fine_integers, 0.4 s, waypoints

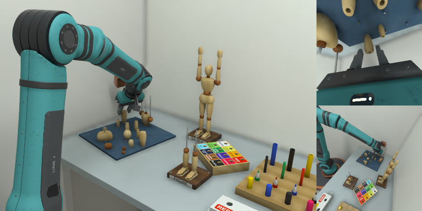R 695 343 67, 15 55 -82, -97 26 0, 38. Camera -200 -627 577, 71 61 -34, 66 -75 2
69520,34327,6746,-15904,20763,5026,3789

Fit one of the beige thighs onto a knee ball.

69508,34254,5515,-15901,20764,5021,3789
